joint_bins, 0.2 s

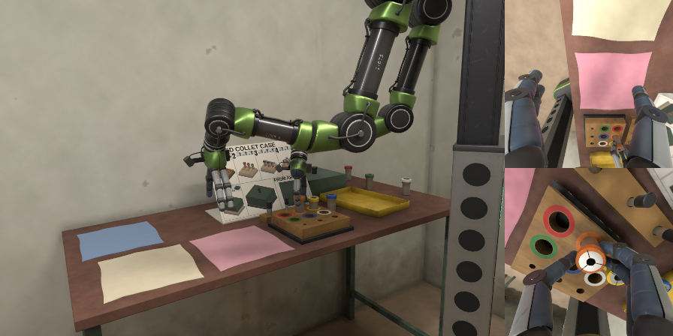R joints -35 9 79 39 -78 102, 420 102 90, 0 0 -100, 31 -95 0, 27, tips 0 -22 145, 12 23 146, -12 22 146. L joints 43 11 95 38 -93 111, 467 493 193, 0 0 -100, 85 -53 0, 126, tips 0 75 145, 12 -74 147, -12 -74 147. Torso joints 832. Base. Camera -179 1237 474, 56 -80 -20, -82 -57 -4

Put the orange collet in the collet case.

128 129 124 128 130 126 25 128 128 128 128 128 128 128 128 128 128 128 128 128 128 128 255 128 128 128 128 128 128 128 128 128 128 128 128 128
